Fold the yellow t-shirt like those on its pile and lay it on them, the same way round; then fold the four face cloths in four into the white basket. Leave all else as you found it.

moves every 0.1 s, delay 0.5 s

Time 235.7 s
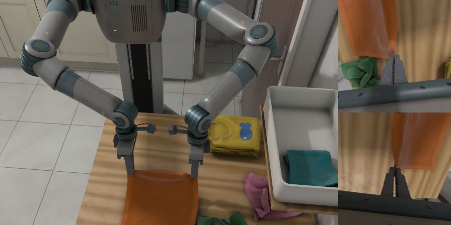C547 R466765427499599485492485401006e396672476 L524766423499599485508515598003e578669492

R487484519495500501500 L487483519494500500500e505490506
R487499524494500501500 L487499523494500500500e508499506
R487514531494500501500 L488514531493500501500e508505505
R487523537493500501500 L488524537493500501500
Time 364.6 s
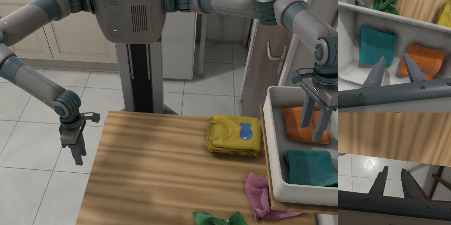C547 R420762437499599490492490401036e353667488 L605693411504599485476515596051e585644503

L497545498e494523486
L498537499e497519490
L499524501501500500500
L498513502500500500491
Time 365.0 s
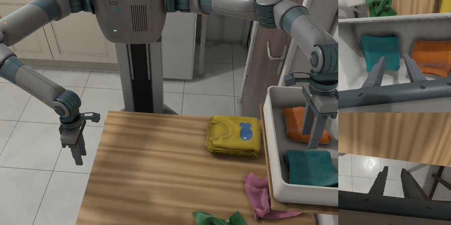C547 R420762437499599490492490401036e353667488 L604698407505598482501518598051e586646503

L498507500499499500500
L498506496499499500482
L499506494498500500500
L499506494498500500490
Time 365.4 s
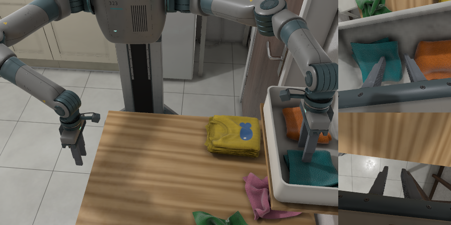C547 R420762437499599490492490401036e353667488 L604711405506599484509515598051e585652501

L499506494498500501490
L499506495498500501490
L500506494498500500490
L500506495498500500492
